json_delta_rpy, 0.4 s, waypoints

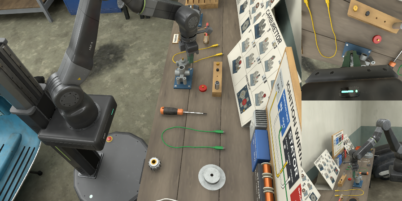R 515 320 918, -1 0 -100, 40 -92 0, 7. Base. Camera 635 -520 1732, -25 57 -78, 97 19 -18

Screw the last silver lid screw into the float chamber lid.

{"arm": {"position": {"x": -0.6, "y": -5.2, "z": -0.1}, "rotation": {"roll": -0.2, "pitch": 0.0, "yaw": -54.1}, "grip": 0.00}}
